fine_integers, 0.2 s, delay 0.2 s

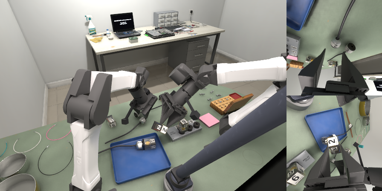R 169 -43 148, 8 69 -72, 18 70 69, 34. L 340 -17 63, 19 -39 -90, 91 40 1, 48. Camera -203 212 611, 74 -33 -59, -42 -91 -2
16900,-4302,14780,3121,28887,11737,3404,33967,-1730,6272,14966,22916,-3277,4835

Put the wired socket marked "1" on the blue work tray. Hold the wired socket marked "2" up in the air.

16900,-4299,14781,3135,28890,11710,2404,33985,-1785,4355,15004,22782,-3322,4833
